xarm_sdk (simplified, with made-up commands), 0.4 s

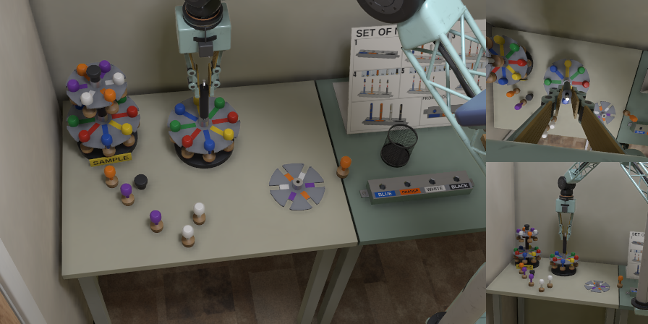R 672 636 1024, 0 0 -100, 0 -100 0, 22. Camera -424 761 2296, 55 -12 -82, -15 -99 5
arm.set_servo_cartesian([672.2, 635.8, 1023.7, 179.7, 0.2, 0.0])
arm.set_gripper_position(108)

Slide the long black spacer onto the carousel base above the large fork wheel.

arm.set_servo_cartesian([671.9, 635.3, 1006.0, 180.0, 0.0, 0.0])
arm.set_gripper_position(98)
